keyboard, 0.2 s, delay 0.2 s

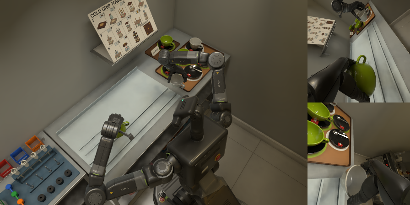R 159 1123 986, -2 97 -25, 96 9 27, 93, tips 16 -9 123, 21 106 124, 4 94 126, -13 92 122, -28 94 107. L -205 1077 590, -28 96 9, -29 0 -96, 94, tips 14 8 124, 21 -102 125, 4 -99 126, -12 -98 122, -28 -106 101. Base. Camera 1284, 0 81 58, 100 0 0

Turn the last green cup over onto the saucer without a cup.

R> d2 f2 w3 x15 L> d2 r1 w3 x15 B 6 -43 0.0
